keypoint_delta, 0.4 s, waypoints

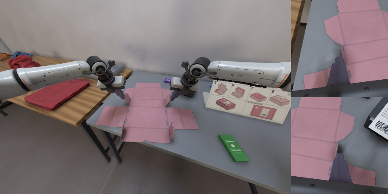R 162 389 449, -17 91 37, 98 18 0, 0. L -140 389 463, 20 91 35, 98 -18 -10, 0. Base. Head 0 40. Camera 1236, 0 64 77, 100 0 0

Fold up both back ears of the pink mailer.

R474511521448490467445498469 L528511518550489463552498465 B500500500
